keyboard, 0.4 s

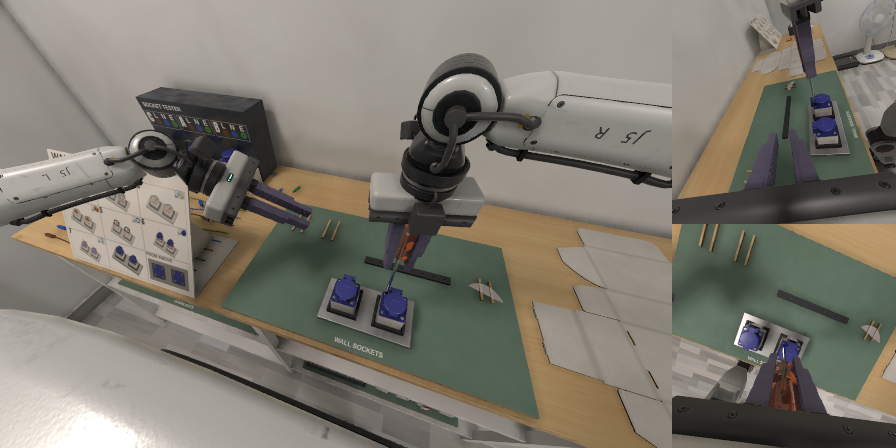R 109 331 217, 0 100 0, 100 0 -8, 25. L -67 330 322, 83 55 0, -12 19 -97, 20. Base. Camera 546, 0 74 68, 100 0 0

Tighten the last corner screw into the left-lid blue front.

R> f3 q31 x25
